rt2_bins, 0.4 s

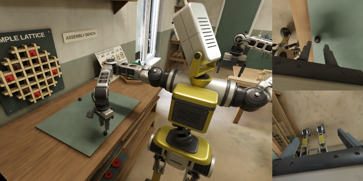R 378 -142 295, 0 0 -100, 0 -100 0, 110. L -216 390 76, 1 1 -100, 26 97 1, 36. Base. Camera -659 -21 632, 77 40 -49, 47 -88 3

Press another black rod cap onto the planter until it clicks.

0 128 128 128 128 128 128 0 128 128 107 126 129 128 172 128 128 128
